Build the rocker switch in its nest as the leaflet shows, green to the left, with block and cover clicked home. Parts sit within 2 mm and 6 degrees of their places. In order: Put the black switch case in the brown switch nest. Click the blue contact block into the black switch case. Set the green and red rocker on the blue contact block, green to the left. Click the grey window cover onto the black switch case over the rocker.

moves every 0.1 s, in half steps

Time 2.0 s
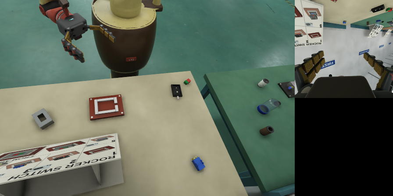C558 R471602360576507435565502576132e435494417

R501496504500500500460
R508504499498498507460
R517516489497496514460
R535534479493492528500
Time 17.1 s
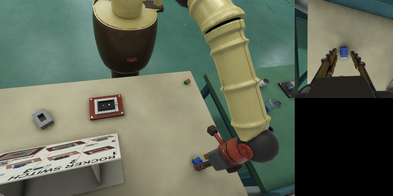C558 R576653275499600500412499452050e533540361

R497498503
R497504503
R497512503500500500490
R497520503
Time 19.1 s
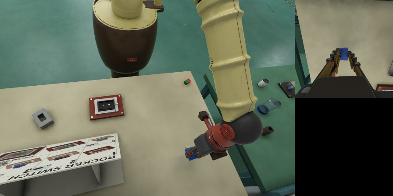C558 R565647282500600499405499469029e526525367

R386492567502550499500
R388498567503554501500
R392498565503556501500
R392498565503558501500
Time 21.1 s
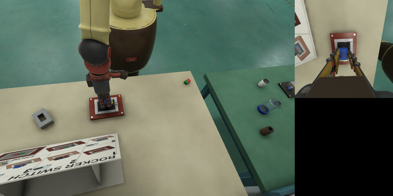C558 R475650335500600501477499597029e481494394

hold
hold
R498498501
R496500499
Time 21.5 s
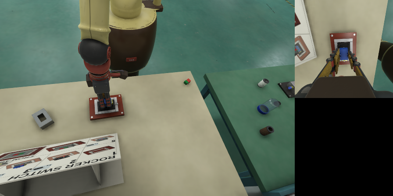C558 R475650335500600501477499597029e481494394

R496504499
R499506503
R501508504
R501508504
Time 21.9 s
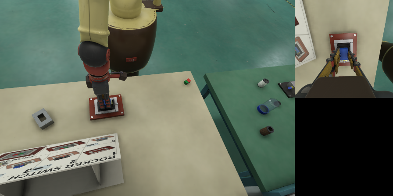C558 R474652335500600501477499597029e480495393

R501508502
R501508502
R501506502
R501506502
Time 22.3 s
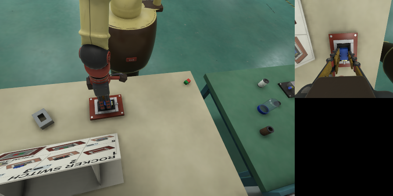C558 R474654335500600501477499597029e480496391

R499506503
R499508503
hold
R501496502
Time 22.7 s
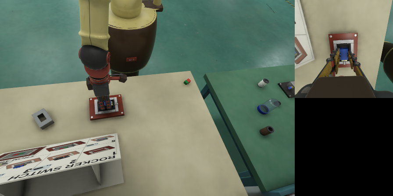C558 R474655335500600501477499597029e480497390

hold
hold
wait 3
R501498502500500500515
R501498502500500500512
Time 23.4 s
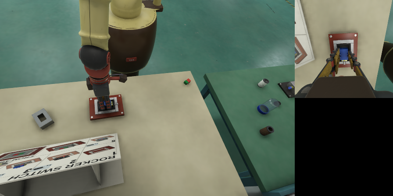C558 R474655335500600501477499597029e480497391

hold
hold
hold
hold
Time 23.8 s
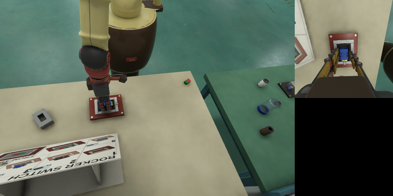C558 R474655335500600501477499597041e480497391

hold
hold
R499492503
R501480502
R509464507497492497500
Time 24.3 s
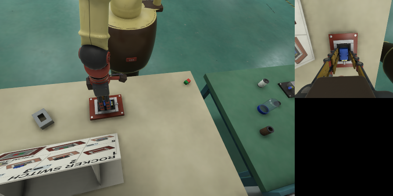C558 R474654335500600501477499597041e480496391

R533446515495476491500
R557442528491458486505
R579458535483442483500
R589480540478432480500
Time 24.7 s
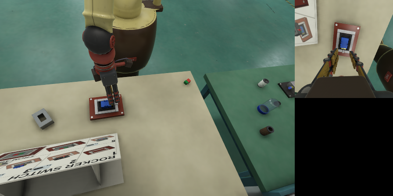C558 R484644339508600495453509588041e483488402

R588492538474430482500
R580494532470430483505
R574496533467432486500
R572496533462432490500
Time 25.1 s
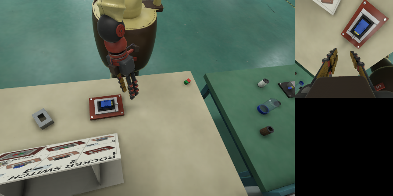C558 R499643345522596485423527558046e486489415

R572496533460432495500
R571496531460434500500e510534575
R569496530461434504500
R566500529462434506503
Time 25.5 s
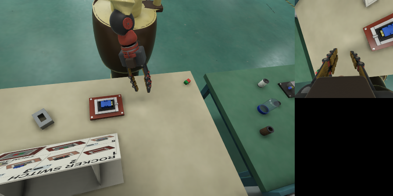C558 R515643352534590472407536502046e488496432

R568496528462432507500e508528550
R567498533466430512500e509508520
R569496532471428515500
R570500534476428515503
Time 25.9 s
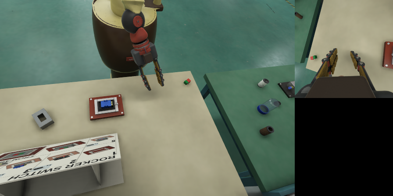C558 R528643357541586469413525457048e490499440

R571496536483426517495
R571496536488424519500
R570498534493422522500
R570498534496424525505
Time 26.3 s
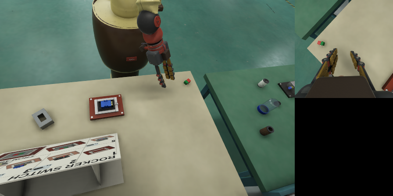C558 R544643365542589484451507413045e494498437

R570498534497424527500
R571498536499426526500
R571498538499426526500
R571498538495428527500
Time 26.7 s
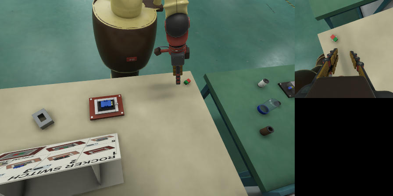C558 R559643372527596501501501400044e505494427

R576504538493428528500
R578512538493430526500
R569532532491436522500
R555548527490444519500
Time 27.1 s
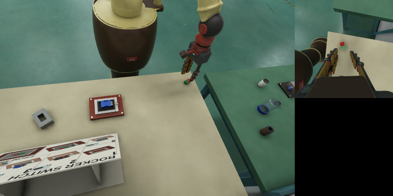C558 R575647379507600504548500412044e521497423

R530552519492462514500
R512540509496478506500
R498522501498492501500
R494506500
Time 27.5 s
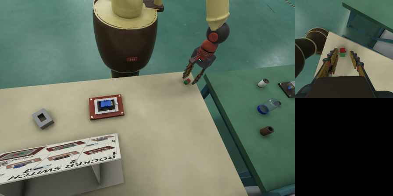C558 R579656381499600501564501423044e530503421

hold
hold
hold
hold
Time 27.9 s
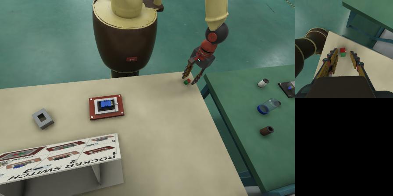C558 R579656381499600500564501423044e530503421

hold
R496496501
hold
R496496501
hold
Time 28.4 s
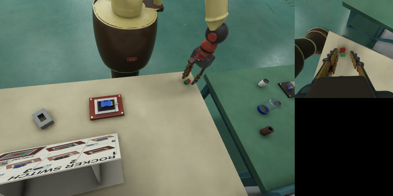C558 R579656381499600500564501423044e530503421

hold
R496502501
R495508504500500500486
R495514504
R496516506500498500500
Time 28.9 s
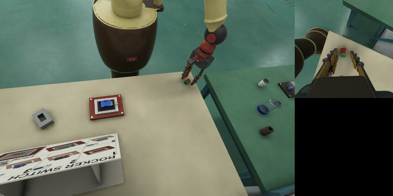C558 R578658381499600501564501423044e530504420

R496512506
R495506504
R496500501499500498469
hold
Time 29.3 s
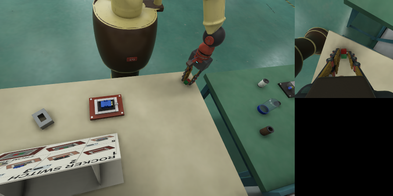C558 R578660382499600501565501424025e531505420

hold
hold
hold
R499494503
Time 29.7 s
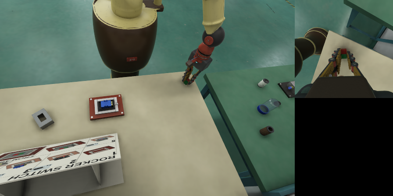C558 R578660382500600500565501424019e531505420

R499486503
R496470501500502500500
R490444497500516500500
R478422493500532500500
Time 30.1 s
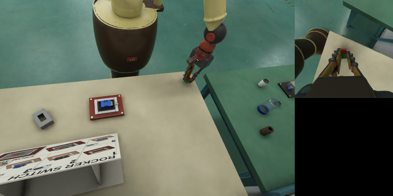C558 R578655382500600500562500421019e528501422

R453422483500550500500
R430438472501564502500
R417468466501574502500
R416488463501576502500
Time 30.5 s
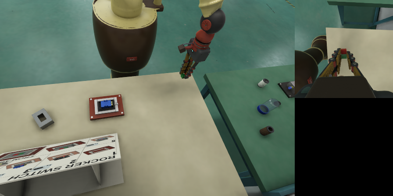C558 R566643377501600500524500403019e518493425

R419498464501576502500
R422498467501576502500
R423498469499578503500
R423498471499578503500
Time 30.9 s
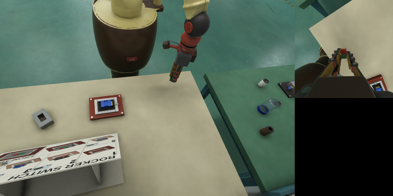C558 R553643370501600501478501402019e511492423

R425498470499578503500e475502490
R427498469501576502500e477504489
R427498469501576502500e478504487
R430496470499576503500e477500483
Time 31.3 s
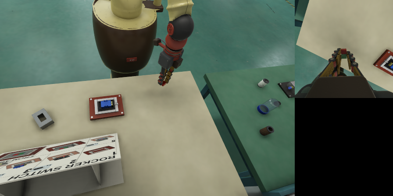C558 R536643363501600501426501432019e505492421

R430498470499578503500e477502483
R430498470499578503500e477504483
R428498471501576502500e476504481
R428498471501576502500e476504481
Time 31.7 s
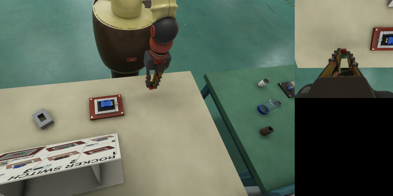C558 R524643357500600501403501474019e500492419

R428498471499576503500
R427498469499578503500
R426496467499576503500
R424498468500576500500
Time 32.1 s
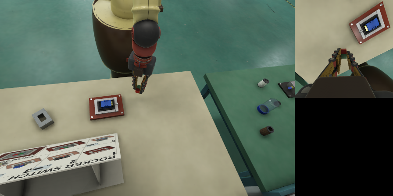C558 R508643350500600501406500534019e495493415

R420498468500576500500
R417498466499576503500
R414498463499576503500
R412498462499574503500
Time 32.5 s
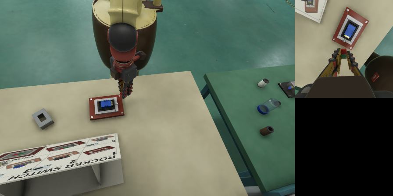C558 R492643343501600501436500577019e489494411

R412502462499566503500
R419506466501556502500
R440514477501540502500
R463516486499526503500
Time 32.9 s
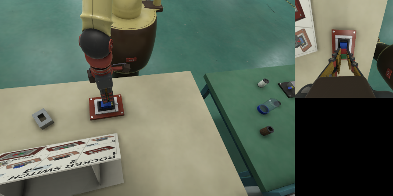C558 R476645336501600501471499596019e482497405

R485512495499512503500
hold
hold
R501496504
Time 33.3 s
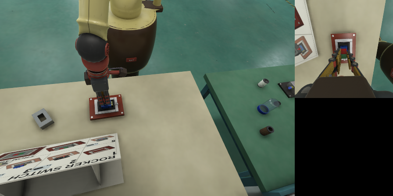C558 R474646335500600501477499597019e481498403

hold
hold
hold
hold
R503496503
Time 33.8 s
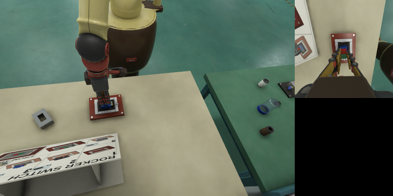C558 R474646335500600501477499597019e481498403

hold
hold
R499498503
hold
R501498502
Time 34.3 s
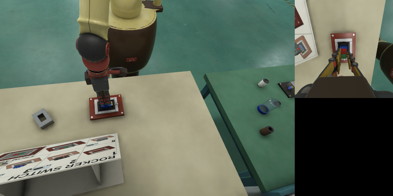C558 R475646335500600501477499597019e481498403

R503500501
R501502502
R501506502
R501508502
